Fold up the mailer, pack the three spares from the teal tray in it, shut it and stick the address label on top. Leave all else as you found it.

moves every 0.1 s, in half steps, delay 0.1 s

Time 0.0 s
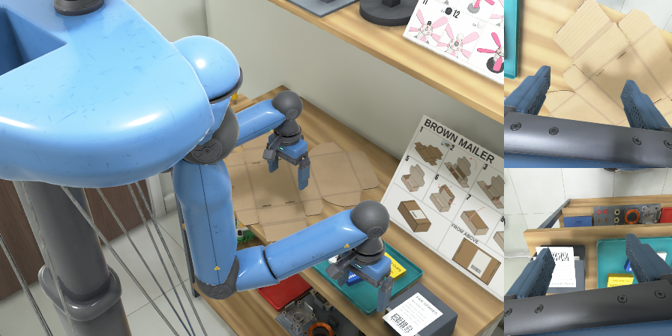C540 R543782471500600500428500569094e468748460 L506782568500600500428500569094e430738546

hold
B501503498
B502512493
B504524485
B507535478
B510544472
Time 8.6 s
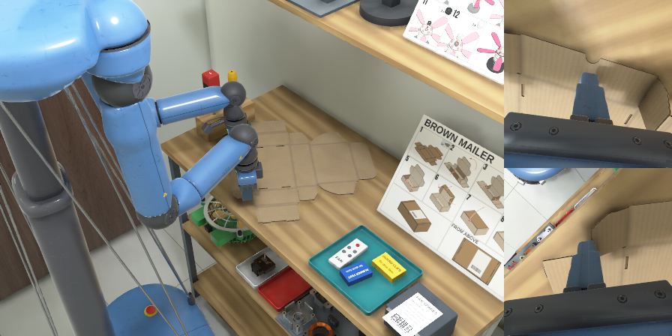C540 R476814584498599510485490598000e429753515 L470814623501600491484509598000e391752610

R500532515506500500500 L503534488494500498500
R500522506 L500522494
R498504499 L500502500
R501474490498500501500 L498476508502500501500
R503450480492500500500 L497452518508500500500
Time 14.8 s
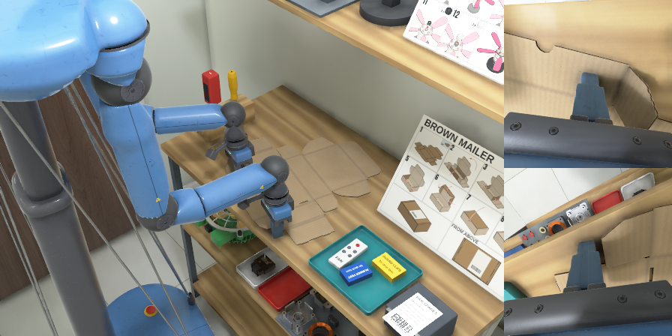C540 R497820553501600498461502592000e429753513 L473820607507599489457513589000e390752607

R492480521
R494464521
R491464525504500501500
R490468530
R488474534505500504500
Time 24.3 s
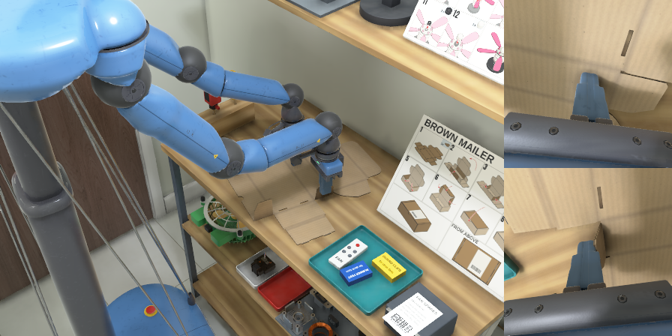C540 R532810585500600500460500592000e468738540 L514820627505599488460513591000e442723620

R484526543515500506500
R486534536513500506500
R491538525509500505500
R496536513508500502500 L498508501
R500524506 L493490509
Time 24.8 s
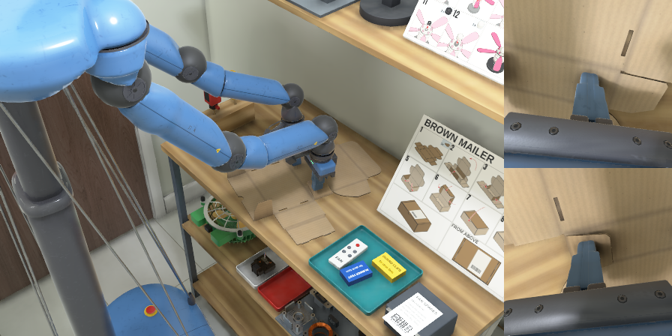C540 R527817595495599511460488591000e469736543 L514820627505599488460513591000e442723620

L488468520504500501500
L477466554509500505500
L461478589513500506500
L454498606515500506500
L455514602513500506500
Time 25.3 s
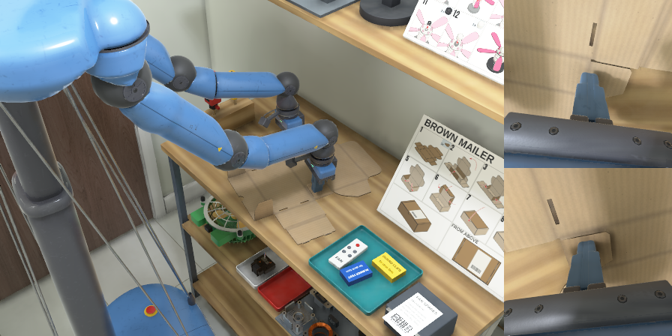C540 R527819596494599513461485591000e470735543 L508813638503600494460507591000e433732622

L471528567507500504500
L491538526503500503500
L501532504
L504520495
L507508490506500502500
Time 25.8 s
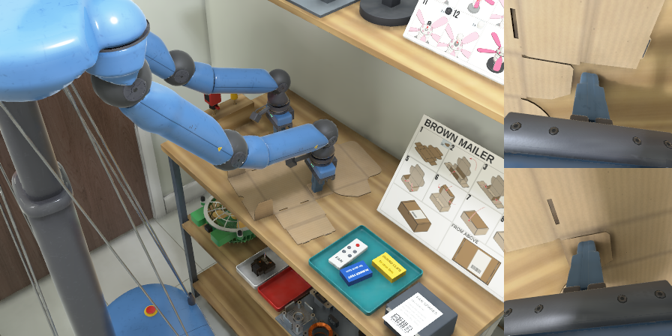C540 R527819596494599513461486591000e470735543 L502820653500600500460500592000e433730628

L509508482510500503500
L510508478505500504500
L510506480
L507494483502500501500
L506478487506500502500
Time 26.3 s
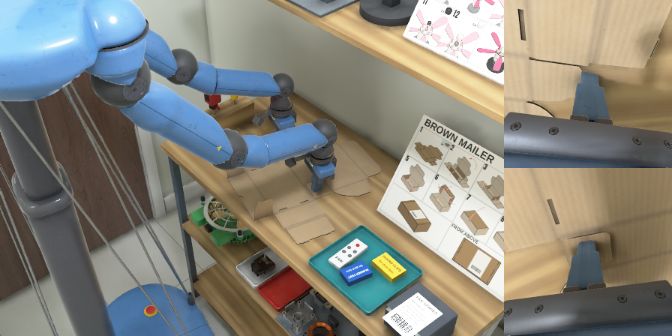C540 R527819596495599513460486591000e470735544 L503820651497600505460494591000e436728626

L508468486507500504500
L507468483505500504500
L506480485504500501500
hold
hold
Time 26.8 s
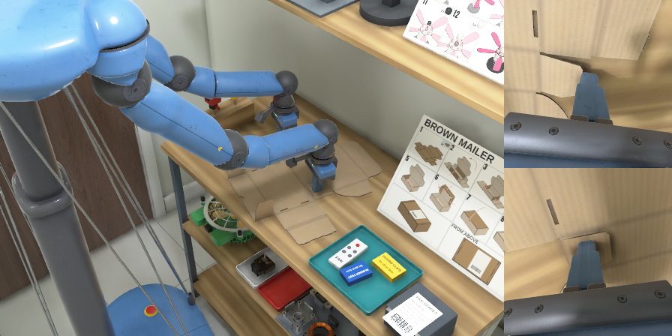C540 R527819596495599513461486591000e470735543 L504813649495599512460487591000e433731622

hold
L495526509491500495500
L490548522483500493500
L495540509487500494500
L506516493493500496500
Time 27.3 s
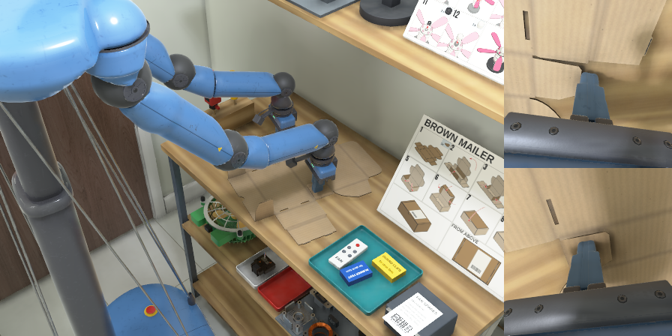C540 R527819596495599513460486591000e470735543 L502819651497600507460493591000e434730625

L509492484
L509474482
L510464478496502499500
L512466472494502498500
L516472465494500498500
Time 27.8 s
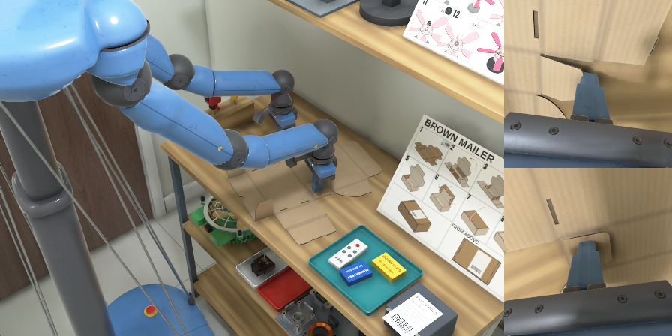C540 R527819596495599513461486591000e470735543 L504815649499600503459496591000e432732624

L518480459
L519490455496502499500
L521498456
L523504454492500498500
L523512454485500494500
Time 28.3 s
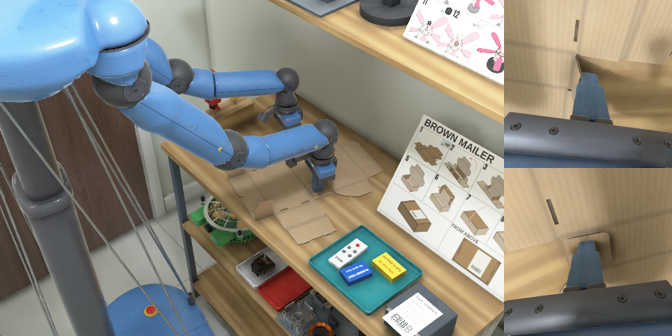C540 R527819596494599513461486591000e470735543 L508810638500600500460500592000e433732620

L519526460485500494500
L516534465487500494500
L511536476491500495500
L508536488494500498500
L503522497496500499500
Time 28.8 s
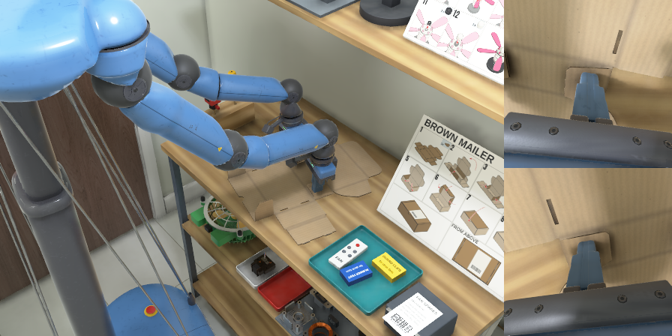C540 R527819596495599513461486591000e470735543 L513817628505599489460512591000e438728619

R499504498 L500506500
R502484492496500499500 L496486507504500501500
R507458483492500498500 L491460516507500504500
R513440468489500495500 L486440529509500505500
R516438450487500494500 L473436544513500506500
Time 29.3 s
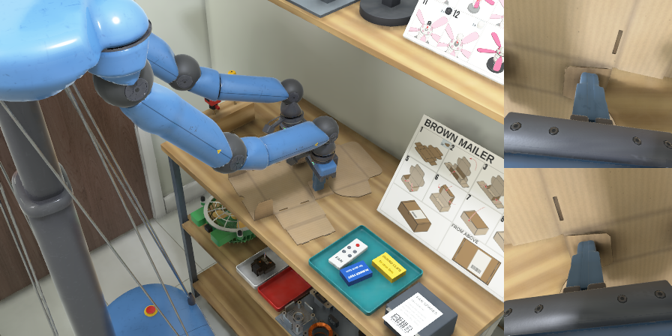C540 R528815594495599510460489591000e468737542 L513815629504599490460511591000e436730619

R514454421485500494500 L451452565515500506500
R510474395485500494500 L428474580517500507500
R497498385485500494500 L410498577514500508500
R483516383487500494500 L400514568512500508500
R477522381488500497500 L395520564511500505500
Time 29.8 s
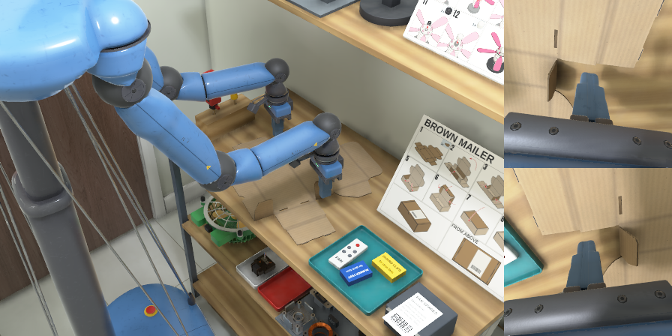C540 R531805571502600498460503592000e461744532 L498805646499600503460497592000e422739621

R477522388488500497500 L400522560511500505500
R482534416490500497500 L423534545509500505500
R490544447494500498500 L453542528
R497532474 L477530514
R500512492498500499500 L495510505502500501500
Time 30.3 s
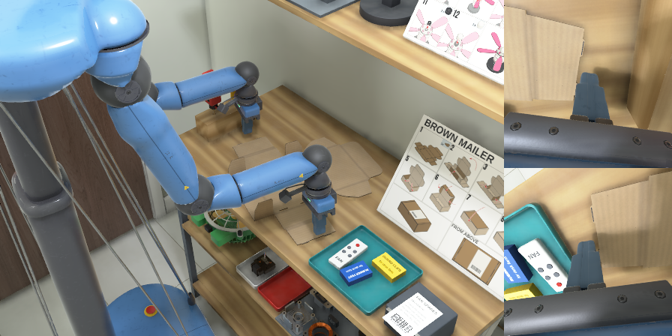C540 R525813546504599490460511591000e450750521 L475813660496599511460489591000e406747620

hold
hold
hold
hold
R498498501
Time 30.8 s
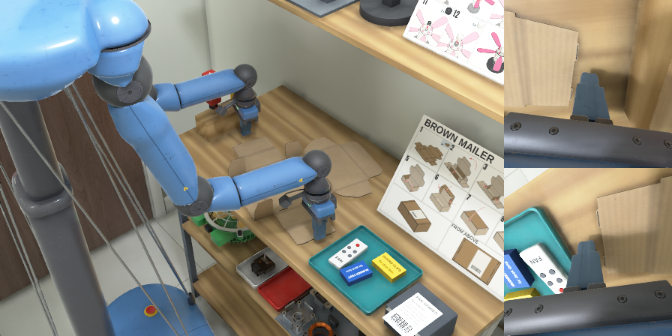C540 R525815545505599489460512591000e449750521 L474814661495599511460488591000e405747620

R498498499 L498498499
R498498499
R498498499
hold
hold
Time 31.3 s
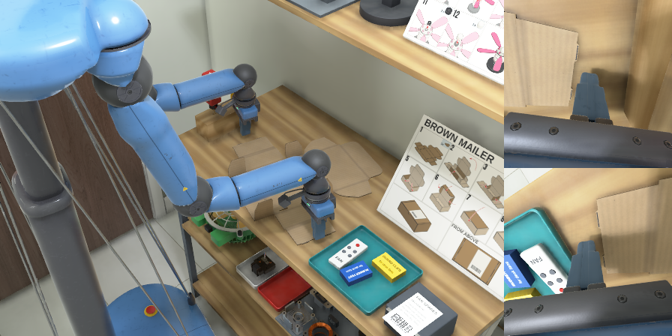C540 R525814545505599489460512591000e449750521 L474814661495599511460488591000e405748620

R502520501500502500500 L506520502
R502538501 L512538503
R502534499 L508534502500502500500
R502518501 L504518499
R495508509504500501500 L503508490496500499500
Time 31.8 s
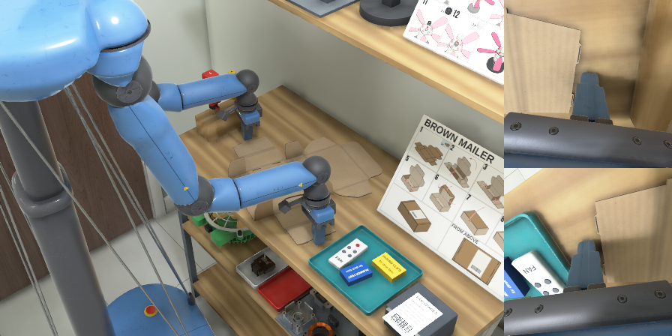C540 R525820545504599489461512591000e450750521 L476820661495599511461488591000e407747621

R491506516508500502500 L507508481492500498500
R491506518507500504500 L507506481492500498500
R494500515 L506502485
R495482511498500499500 L506484487502500501500
R494460513493500496500 L507460483508500502500
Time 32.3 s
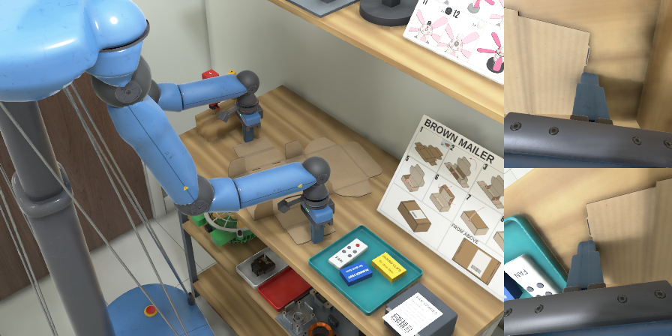C540 R524820547503600492461508592000e450750521 L476820659496600508461491591000e407746621

R489448524491500495500 L509448474509500505500
R485448533493500496500 L512450466507502504500
R483460539496500499500 L515460461504502501500
R485476533 L513478466498502499500
R502502494509498505500 L496504505488500497500
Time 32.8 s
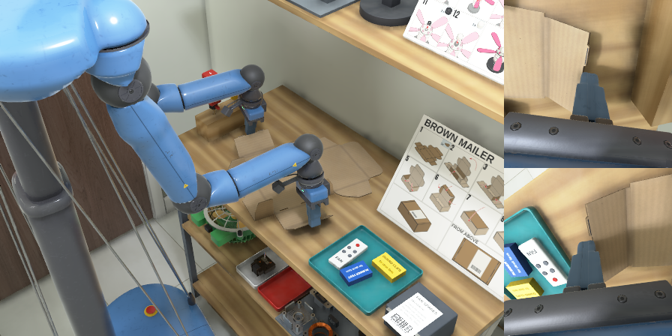C540 R522808552507598483462519591000e448750523 L479808654493598518461481590000e408747617

R519530455517498507500 L479530544483500493500
R521556454515500506500 L479556544485500494500
R511568474511500505500 L489568526491500495500
R501550496509500505500 L497550503493500496500
R495522511508500502500 L503520488493500496500
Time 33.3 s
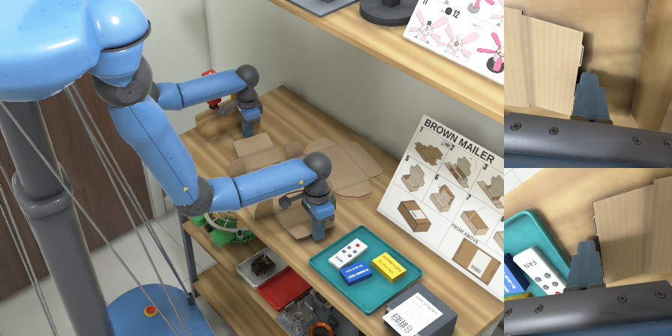C540 R525818546503600493461507592000e450750520 L476818660497600507461492592000e407747621

R491492518 L507490481
R488468522502500501500 L509470475498500499500
R488452530504500501500 L512454472496500499500
R484448535 L514448464
R483452539504500501500 L518452459496502499500
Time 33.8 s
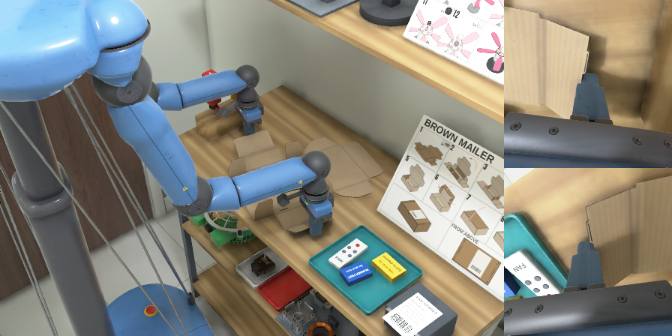C540 R523814551501600498461503592000e449750521 L478814655499600503460497592000e406747620

R481458545505500504500 L521458456495500496500
R477462552 L523462448
R475468560 L524468442
R474474563 L528474437
R472478563 L528478437
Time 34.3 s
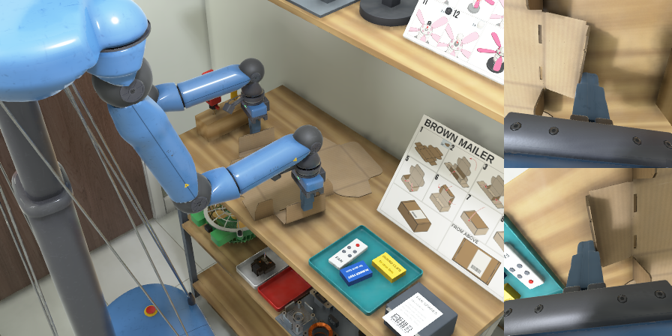C540 R517803564500600500461500592000e448750524 L484803642500600501460500592000e407747617

R476480556 L523480446
R484484535 L514484464
R509498482 L493500519
R530512428500500500500 L470514572
R542510402496500499500 L456510598503500503500
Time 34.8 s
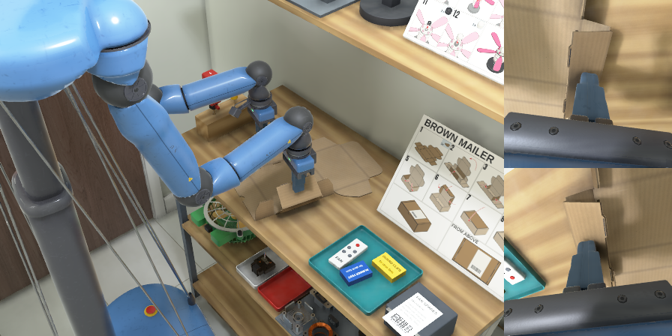C540 R514799573500600500461500592000e449749527 L488799633500600501460499592000e410746614

R541494404495500496500 L457492596507502504500
R530460429493500496500 L471458569
R515436461 L484434537506500502500
R507452483 L494452515
R502484494498502499500 L497484503
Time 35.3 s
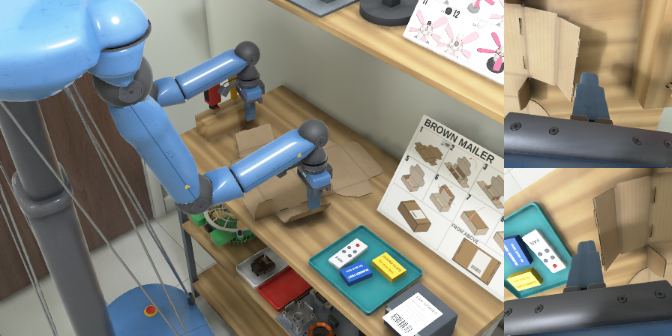C540 R522792553502600496461504592000e450749522 L479792653499600505461495592000e407747620

hold
R500500500
hold
hold
R495498517497470495540 L493504471508500477528
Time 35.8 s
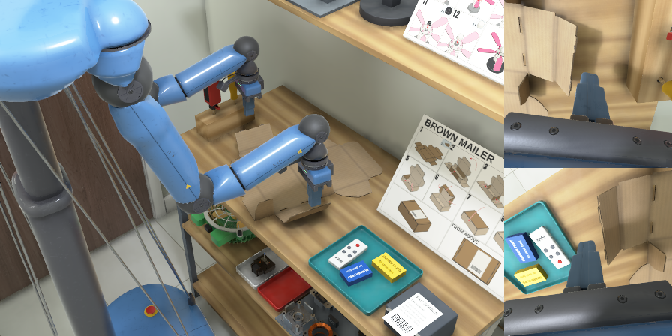C540 R522790552502600495461505592000e450749522 L479790654498600505461494592000e407747620

R492494535496442493540 L486508444517502455500
R487492540496434491540 L481506434521502448500
R487492540497434489540 L479502432521500446500
R488494542496434491540 L481502433521500446500
R492494543498434491540 L483502435519502445500
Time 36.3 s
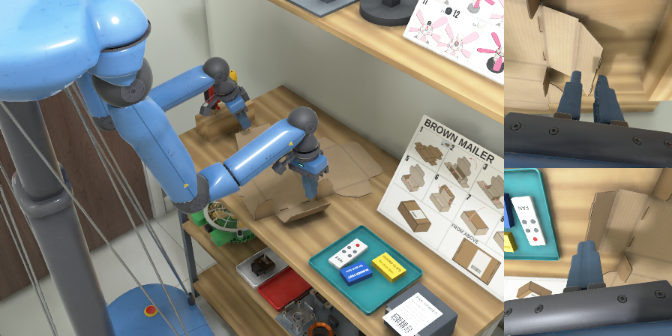C540 R520789560511599495424512564000e447750523 L475792640534592519460496591027e380753607

R492496543496436491540 L484502437519502445500
R492496543496436491540 L482502439521502448500
R492496537498442493540 L483502443519502453500
R491496533498452493540 L485502450515502461500
R493496531498452493528 L487510457512504466500
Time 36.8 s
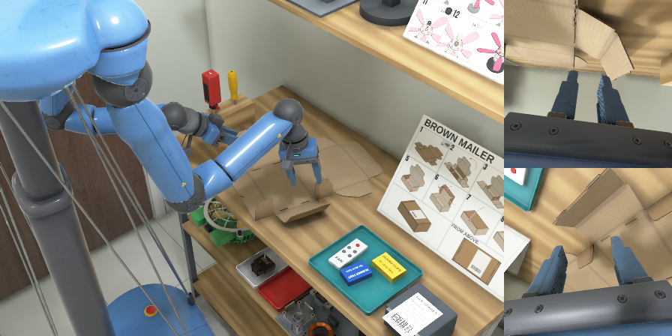C540 R518788572520598502402520509066e444751524 L470792624573560534459498591028e348749608

R493498533498444493500 L492544469507502475500
R493508533498444493500 L495576482504500487500
R495534526497464495500 L498584493502500494500
R496552513499484498500 L501574498501500498472
R496536505 L500546500
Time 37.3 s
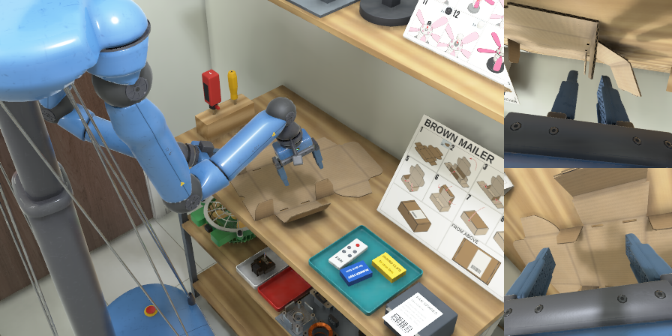C540 R516790580524597509410525464094e442751525 L468806616583542536460500592028e348749614

L500520500
hold
L499500502
R500500500
L500500500
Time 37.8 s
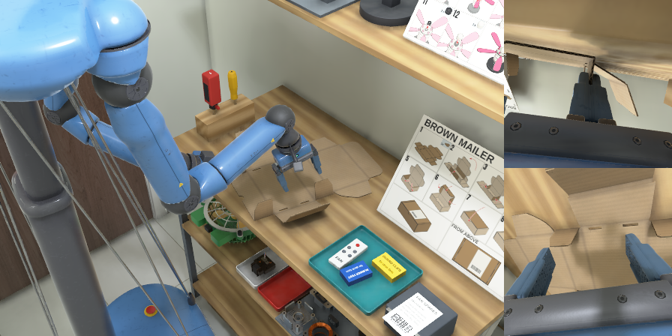C540 R515795581524597510411526462094e442751524 L468813616583542536460500592002e351750613

hold
hold
L503496503494500515500
L507490506488500528500
L510490507485498533500
L515490506484498537500
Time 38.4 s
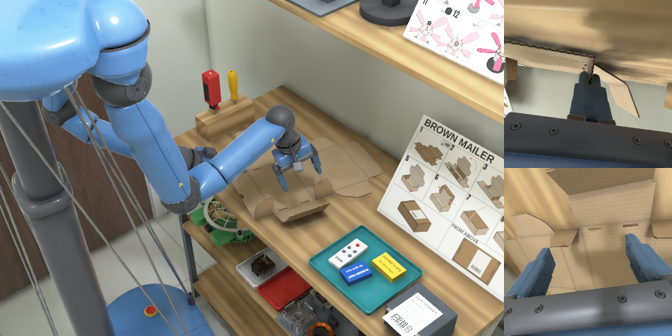C540 R515795581524597510411526462094e442751524 L468812617578552534460500592002e350750612

L517492507481500545500
L519494507476500558500
L523496506471500567500
L529498508470500572500
L530502510469500574500
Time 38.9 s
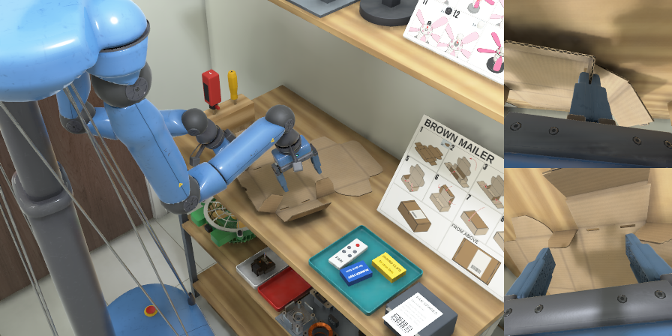C540 R515795581524597510411526463094e442751524 L473809619545587520460500592002e367753606

L528508512470500572500
R502504501 L524510511471500567500
R499512502 L520514510476500558500
R499520502 L514514508480500549500
R500522500 L511514505485500539500
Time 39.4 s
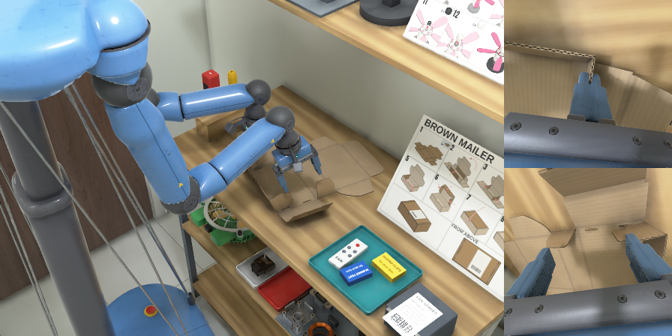C540 R515796581524597510411526463094e441751524 L481809622484599494461500592002e412746612

R500522500 L507514504487500532500
R498522499 L503510503493498519500
R500522500 L498508501498498506526
R500514500 L496506499502500501500
hold
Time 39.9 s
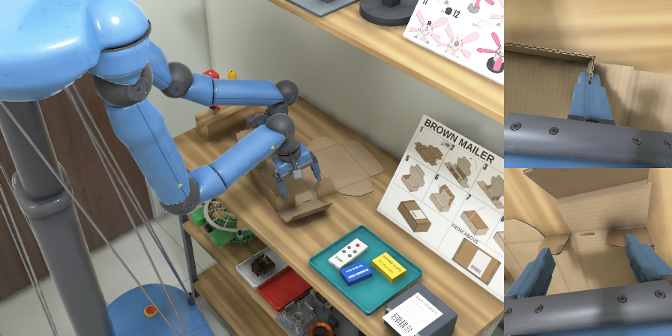C540 R515802581523597510411525462094e441751524 L484811623461590483461500592002e432733618

hold
hold
hold
L501498502
R498510499 L511476505
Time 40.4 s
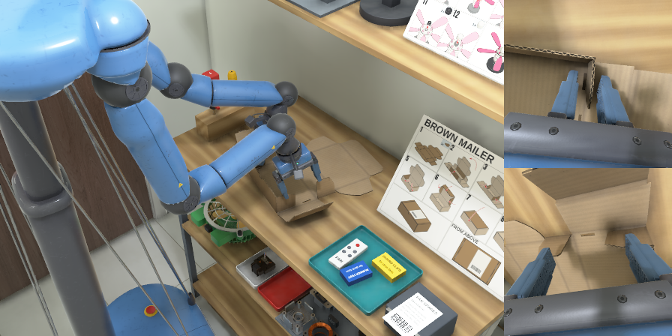C540 R515802581523597510411525462093e441751524 L483811622461591484461499592028e431734617

L524448511
L522446510505500489500
L511460505511500474500
L503470503513500468500
L536478518510500470500
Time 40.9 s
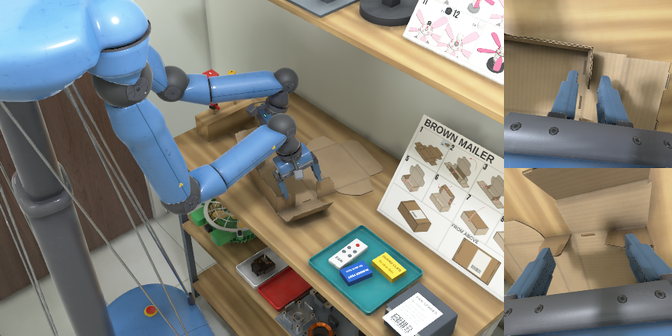C540 R516802581523597510411525462093e442751524 L487801624470595488461499592028e426737616

L587492539512500472500
L617504549511500474500
L623514551511500474500
L589536539507500481500
L543562518503500490472
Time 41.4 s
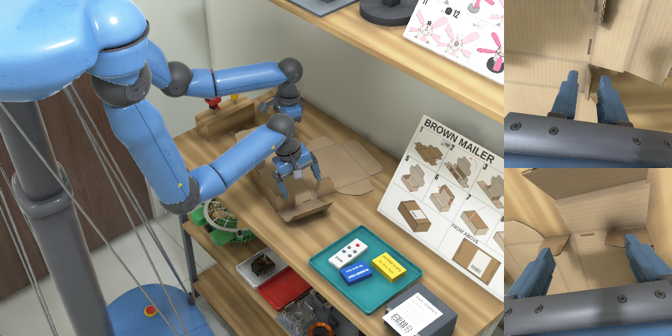C540 R515802581523597510411525462093e441751524 L509799634496600499461500592028e434731619

L511560505
L500534500
L501514498
hold
hold
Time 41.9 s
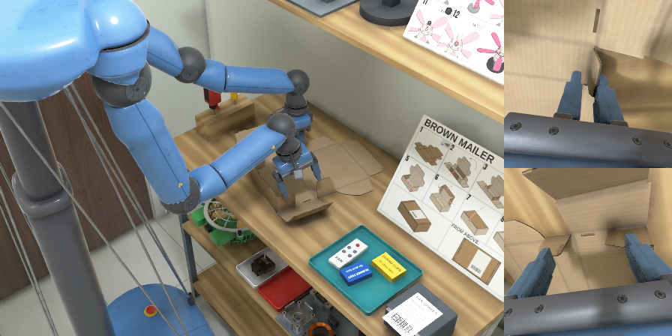C540 R515802581523597510411525462093e442751524 L515810636500600500461500592013e441724621

hold
hold
hold
L497500497505502491500
L493496496510502480500
